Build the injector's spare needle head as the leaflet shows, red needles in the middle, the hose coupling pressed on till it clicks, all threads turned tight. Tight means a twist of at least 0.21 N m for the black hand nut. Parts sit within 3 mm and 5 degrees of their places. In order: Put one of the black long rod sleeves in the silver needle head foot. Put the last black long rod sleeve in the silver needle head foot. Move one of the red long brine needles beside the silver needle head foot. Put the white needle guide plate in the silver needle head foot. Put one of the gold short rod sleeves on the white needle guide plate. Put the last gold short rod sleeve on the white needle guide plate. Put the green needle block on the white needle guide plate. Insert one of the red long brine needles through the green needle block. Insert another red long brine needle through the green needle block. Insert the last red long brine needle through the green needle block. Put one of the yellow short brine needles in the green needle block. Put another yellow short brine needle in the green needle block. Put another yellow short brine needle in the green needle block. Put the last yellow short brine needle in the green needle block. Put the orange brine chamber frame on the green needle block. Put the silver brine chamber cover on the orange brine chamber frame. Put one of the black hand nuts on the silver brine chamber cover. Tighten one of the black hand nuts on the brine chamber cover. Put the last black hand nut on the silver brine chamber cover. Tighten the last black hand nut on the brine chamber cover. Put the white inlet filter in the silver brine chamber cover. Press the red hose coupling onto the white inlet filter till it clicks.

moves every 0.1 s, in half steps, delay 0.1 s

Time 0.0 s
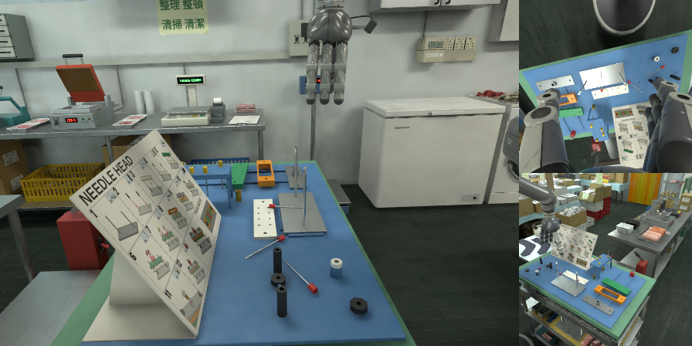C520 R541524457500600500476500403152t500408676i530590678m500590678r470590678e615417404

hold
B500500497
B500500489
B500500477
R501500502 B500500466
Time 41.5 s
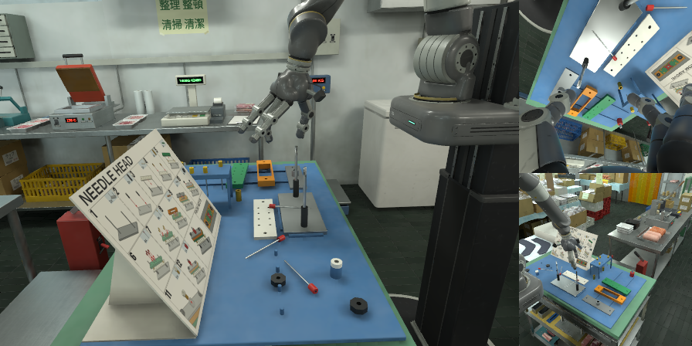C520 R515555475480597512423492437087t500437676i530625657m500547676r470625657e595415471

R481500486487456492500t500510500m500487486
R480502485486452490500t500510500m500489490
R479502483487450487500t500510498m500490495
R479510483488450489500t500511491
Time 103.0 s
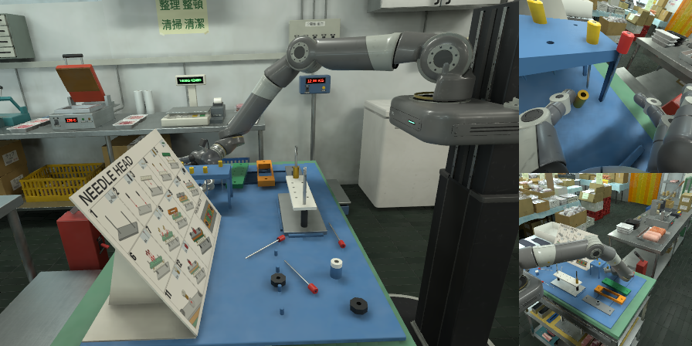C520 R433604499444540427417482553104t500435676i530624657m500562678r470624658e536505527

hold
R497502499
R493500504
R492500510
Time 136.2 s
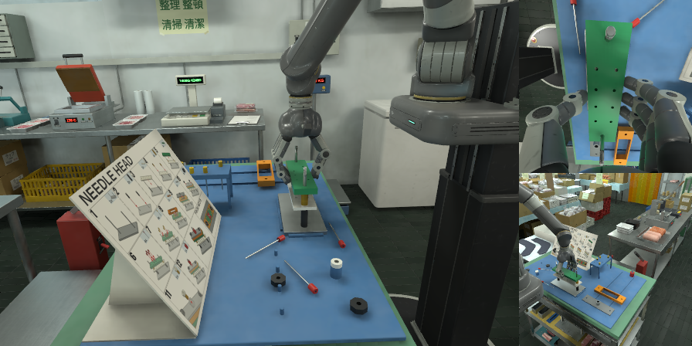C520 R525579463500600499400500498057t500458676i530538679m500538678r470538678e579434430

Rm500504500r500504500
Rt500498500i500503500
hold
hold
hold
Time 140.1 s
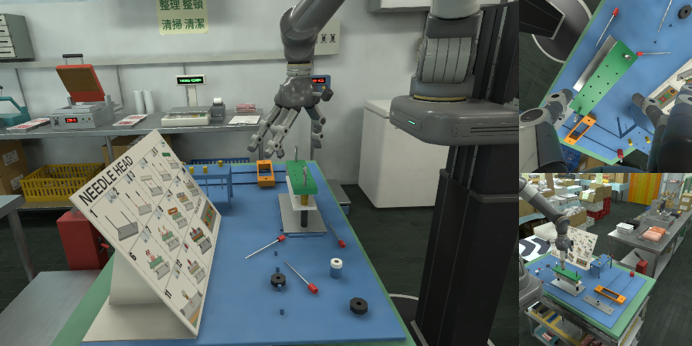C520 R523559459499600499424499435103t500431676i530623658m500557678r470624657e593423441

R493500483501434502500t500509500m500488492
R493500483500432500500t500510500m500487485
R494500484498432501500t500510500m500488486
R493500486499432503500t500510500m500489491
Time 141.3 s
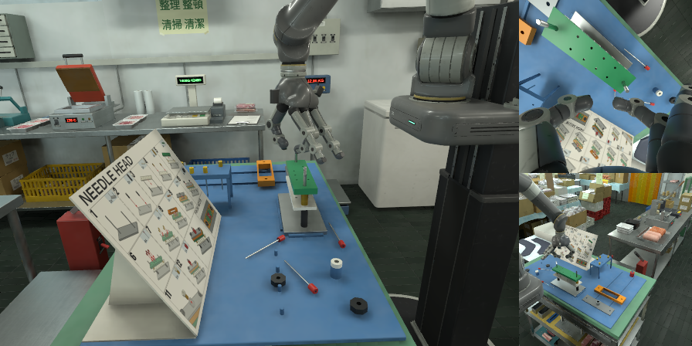C520 R518559449499600497566499425029t500468657i530623658m500521660r470624657e590421449

R493500486498432501500t500507501
R494500484498432501500
R494500484498434501500t500501500m500499500
R493500486498432501500t500501499i500500499m500496498r500498502
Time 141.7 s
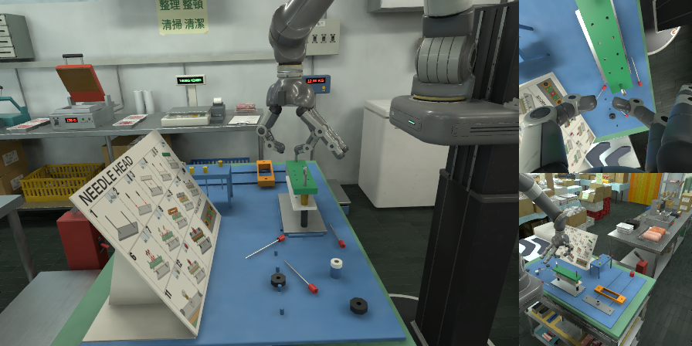C520 R517559445500600496595499468023t500475658i530623658m500521660r470624657e588421451

R492500484497432499500t500502500i500501499m500500501r500501500
R492500484497432499500t500502499m500498499r500499501
R493500486497432499500t500502500m500502501r500501500
R492498484498432501500i500504496
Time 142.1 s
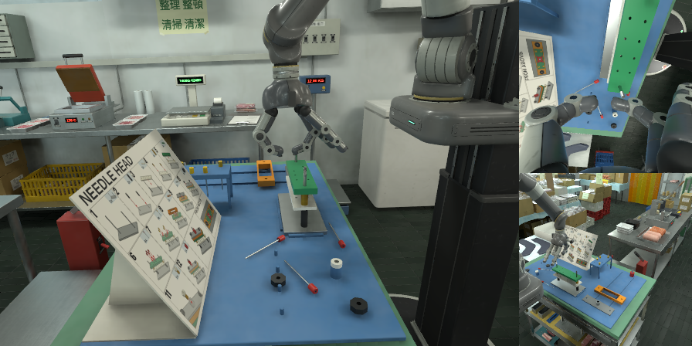C520 R515559442503600495598498520019t500476658i530621660m500519660r470625657e585422452

R494498484500432500500
R493500483499432498500e484504508
R492500484499434498500i500504496
R491500487499434498500
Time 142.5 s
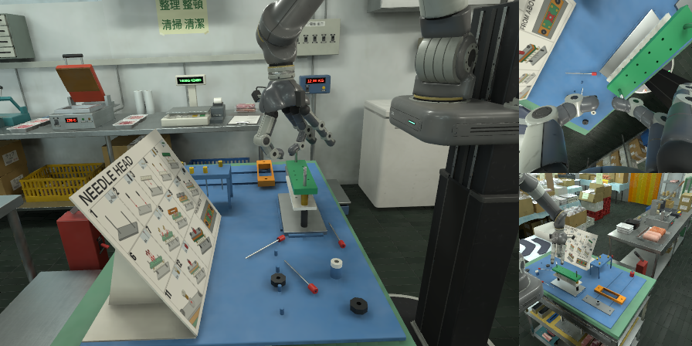C520 R514559438505600497574498567020t500477658i530621660m500520660r470624657e581423453

R494500484499432498500e492508488
R493500483499432498500e496508476
R493500483499432498500e498508475
R494500484500432500500e499508474
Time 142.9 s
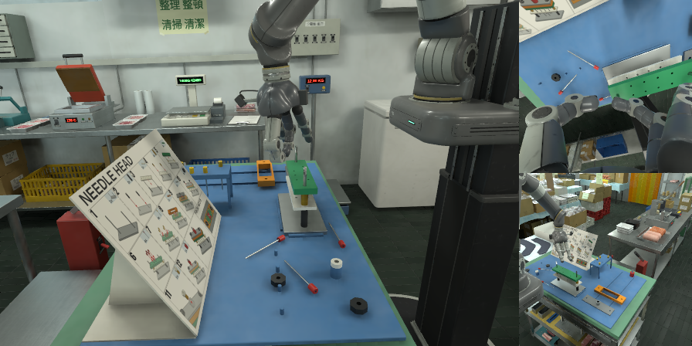C520 R512559435508600499531498595020t500477658i530621660m500520660r470624657e579425451

R494500484500432500500e502508474
R493500483500434500500e502510474
R492502484499434498500e503512469
R494510484501438497500e502514463
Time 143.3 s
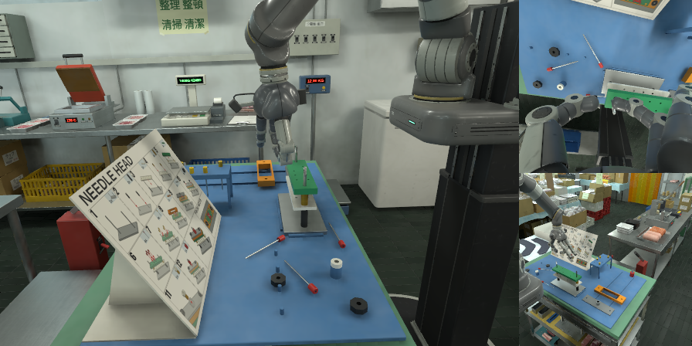C520 R511559431507600503479498598020t500477658i530621660m500520660r470624657e579427446

R496524486502444499500e498518461
R496548491500456500500e488526457
R497574495500470500500e478538450
R498594497500484500500e465548451
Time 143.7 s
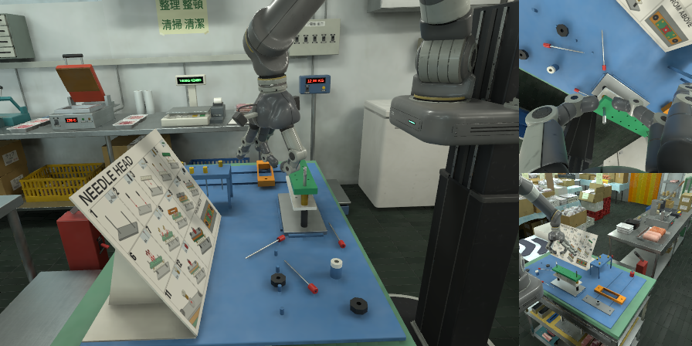C520 R510565428507600507440499580020t500477658i530621660m500520660r470624657e578431437

R499612498
R501610502499500503500
R501594502499500503500
R501568502
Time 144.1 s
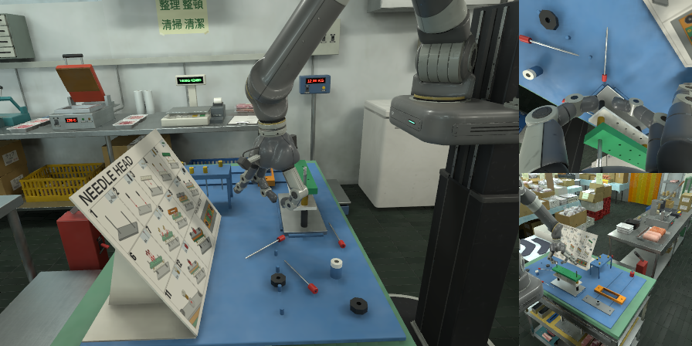C520 R509588428507599508434499575020t500477658i530621660m500520660r470624657e568443428

R502544499
R500522500
R500508500
hold
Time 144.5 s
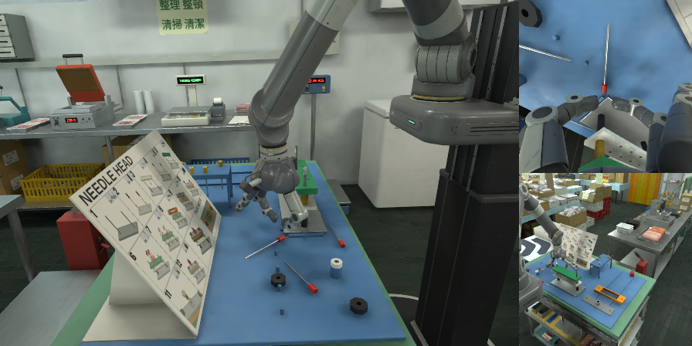C520 R509599428506600508434498575020t500477658i530621660m500520660r470624657e563450425

hold
hold
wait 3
R501508502
R502518503
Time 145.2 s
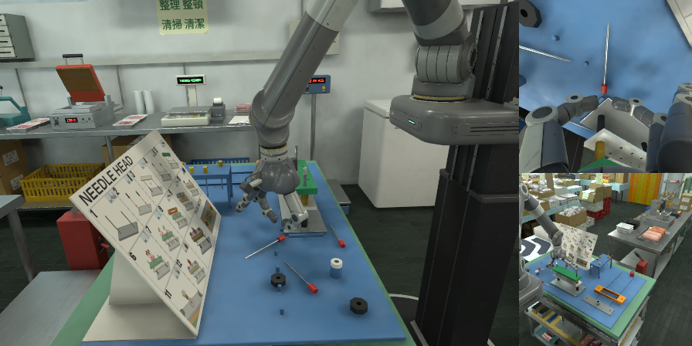C520 R509599428506600507434498575020t500477658i530621660m500520660r470624657e563450425

R502532503
R501538502500502500500
R500536500
R501530502
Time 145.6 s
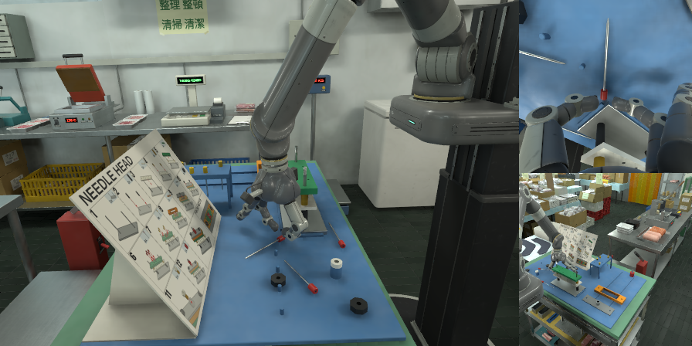C520 R510606428506600508435498576020t500477658i530621660m500520660r470624657e560454424

R501520502
R500512500
hold
hold
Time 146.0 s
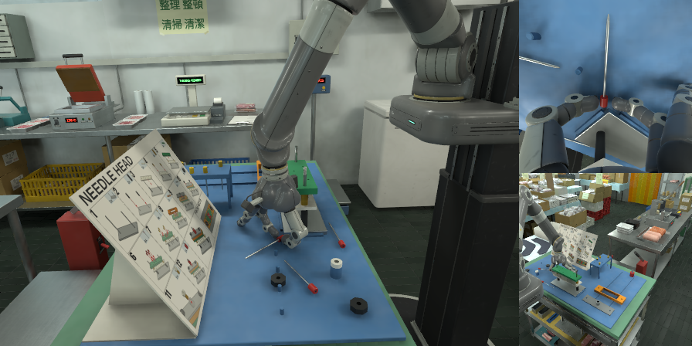C520 R510610428506600508435498576020t500477658i530621660m500520660r470624657e558457424

hold
R501502502
hold
hold
R500502500
hold
Rt500500501
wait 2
Rt500504500i500503497m500495500
hold
Rt500504500m500495500
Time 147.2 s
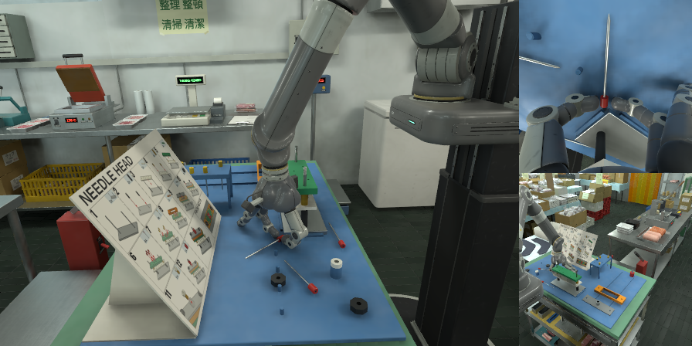C520 R510610428506600507435498576016t500479658i530621660m500518660r470624657e557457424

Rt500504500m500495500
Rm500495500
Rt500503500m500499500
Rt500500499i500503497m500498498r500499501
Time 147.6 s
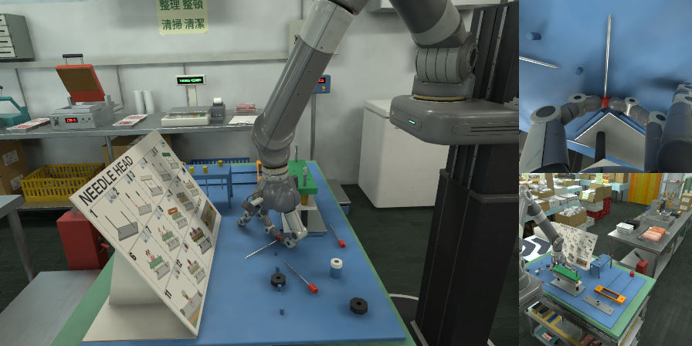C520 R510610428506600507435498576009t500482658i530621660m500514660r470624657e558457423

Rt500501498i500500499m500495497r500494505
Rt500502498i500495504m500493496r500493506
Ri500492506r500492506
Rt500504499i500491507m500494498r500492506
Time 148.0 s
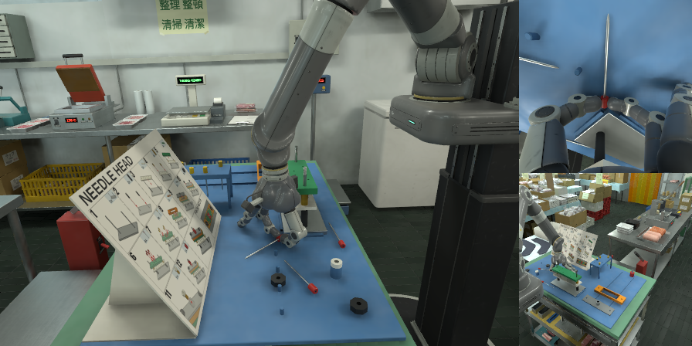C520 R509610429505600508435498576008t500482657i530619662m500513659r470619662e558457423

Ri500491507m500495498r500492506
Rr500492505
Ri500492506m500494497r500492505
Rt500504498r500492505
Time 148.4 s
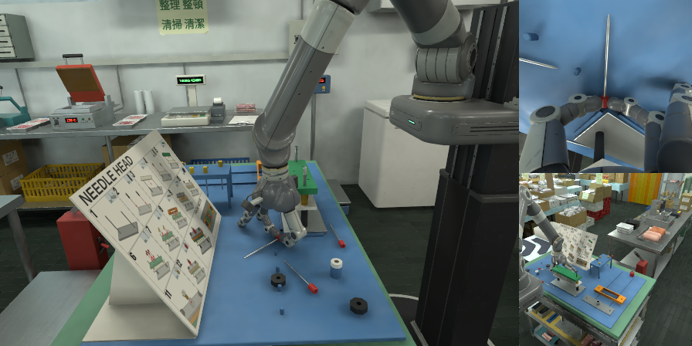C520 R509610429504600508435497576007t500482657i530616664m500513659r470610668e558457423

R503502498i500492506r500492505
R503498498
R505484497498498494500r500492505
R504462499502496492500r500492505
R501434502510492486500
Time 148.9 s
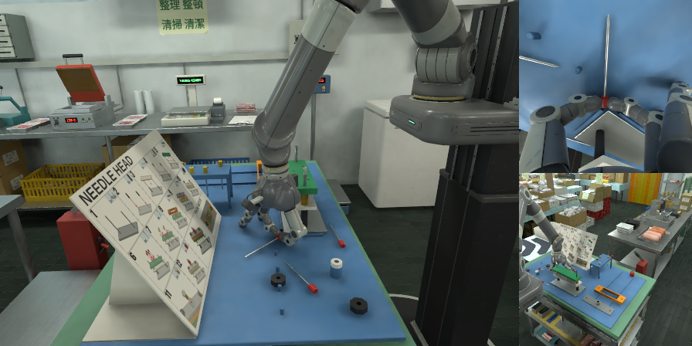C520 R510609429506599509435497576007t500482657i530612668m500513659r470603672e559456423

R503412505522482476500e525484491
R504400507532476469500
R502398511540474466500r500500499
R504396509544474466500
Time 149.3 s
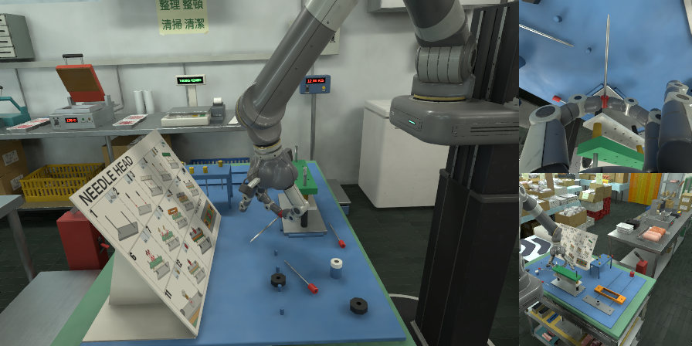C520 R511591430519595524426498567007t500482657i530609670m500513659r470599675e565452421

R505394511547472466500r500499500
R508394512550470467500r500496501e514538457
R512398518555470468500e520542451
R518406524558470471500e524538453
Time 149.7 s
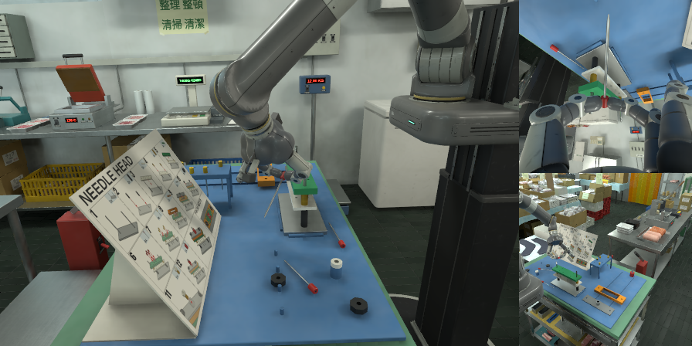C520 R512567433531576558413497549007t500482657i530609670m500513659r470597675e568456414

R527424540560468474500
R536446553559470477500
R537470555549476484500
R533490553538480489500e537528461
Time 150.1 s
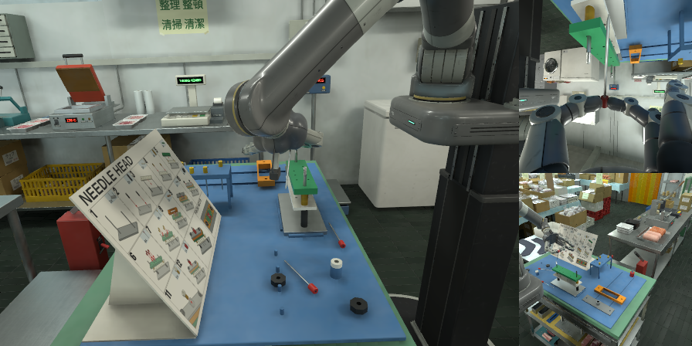C520 R518550442524539589404498527007t500482657i530609670m500513659r470594676e575462405

R533500553535482491500e561552440
R533500550533484492500e587582422
R533500545530484494500e599598424
R524500537524488496500e581584445
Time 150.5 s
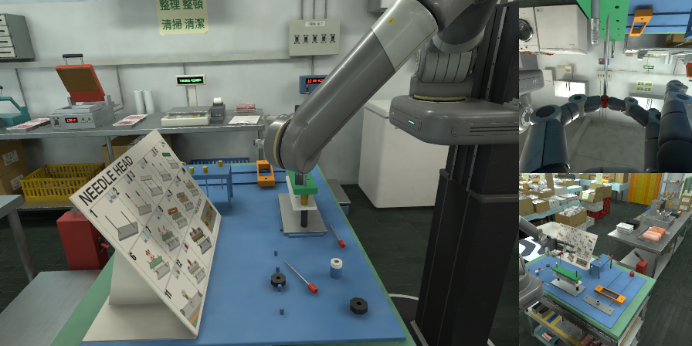C520 R525548454514513598401500514007t500482657i530609670m500513659r470594676e588473393

R514500524516492499500e549558469
R505502511507494500500e524528486
R502500503e511510495
hold
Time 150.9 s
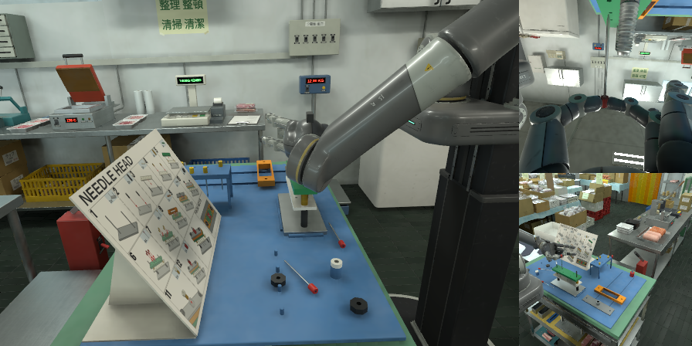C520 R528548459508500600400500508007t500482657i530609670m500513659r470594676e600486385

hold
hold
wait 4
R500502500
Re507512496
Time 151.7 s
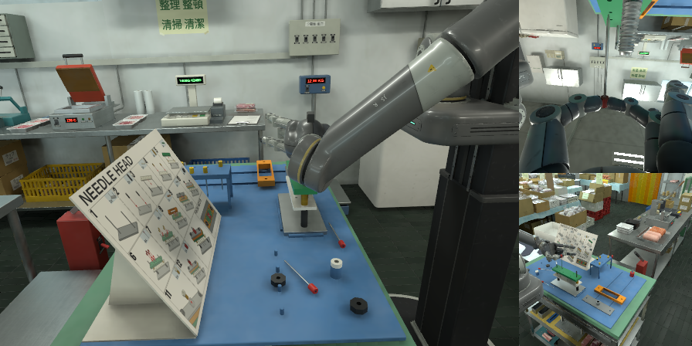C520 R529548459507500600400500507007t500482657i530609670m500513659r470594676e600486385

R500504500e510520493
R502508499e510522493
R500510500e510524493
R500510500e512528492
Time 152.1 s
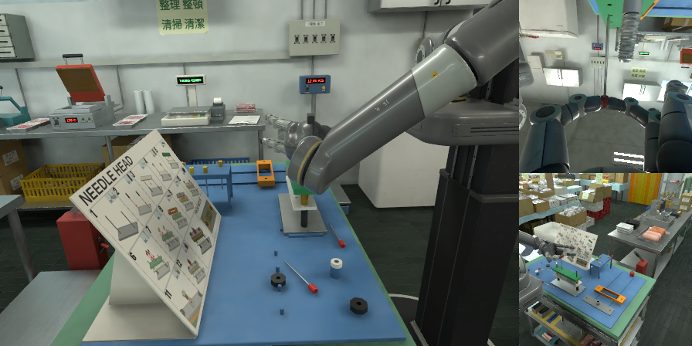C520 R529549459507500600400500507007t500482657i530609670m500513659r470594676e602489384

R502510499501500502500e510526493
R502510499e508524494
R500510500e507524496
R499510503e507526496
